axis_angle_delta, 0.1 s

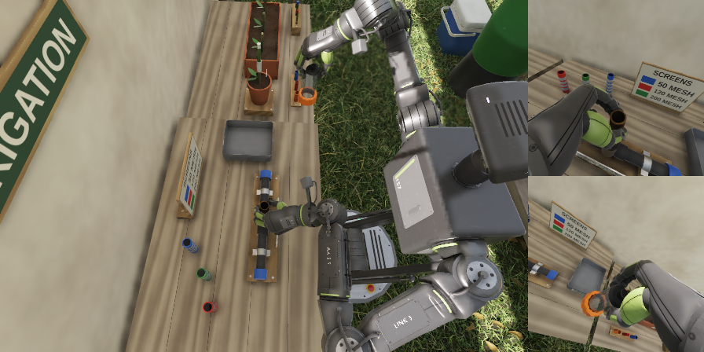R 358 -330 408, -1 0 -100, 98 -18 -1, 32, tips 15 21 124, 24 69 125, 6 68 126, -10 43 56, -22 42 51. L 495 -2 194, 40 -58 -71, -82 -57 0, 23, tips 16 -27 124, 24 -63 125, 6 -66 126, -10 -40 62, -21 -40 56. Base. Camera 504 276 983, -1 -44 -90, -100 1 1

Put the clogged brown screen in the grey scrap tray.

right position: 0.0 0.0 0.0; gripper: 1.7; thumb: 0.1 2.5 -0.7; index: -0.2 -1.3 -0.4; middle: 0.0 -1.3 -0.5; ring: 0.0 0.0 0.0; little: 0.0 0.0 0.0
left position: 0.0 -1.5 2.4; rotation: -0.09 0.05 -0.99 3.1; gripper: 0.8; thumb: 0.1 -0.9 -0.2; index: -0.1 0.4 -0.1; middle: 0.0 0.5 -0.2; ring: 0.0 0.0 -0.2; little: 0.0 0.0 -0.2
base: 0.0 0.0 0.0
